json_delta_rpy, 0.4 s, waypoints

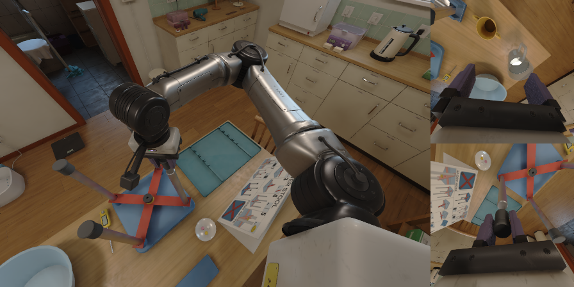R 387 -215 438, 0 0 -100, 94 33 0, 29. L 360 330 310, 0 0 -100, 0 100 0, 94. Base. Camera 188 -67 809, 22 -54 -81, -92 -38 0

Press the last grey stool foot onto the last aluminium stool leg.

{"right": {"position": {"x": -0.6, "y": 3.2, "z": -32.7}, "grip": 0.22}, "base": {"forward": 0.0, "left": 0.2, "turn_left": 0.0}}
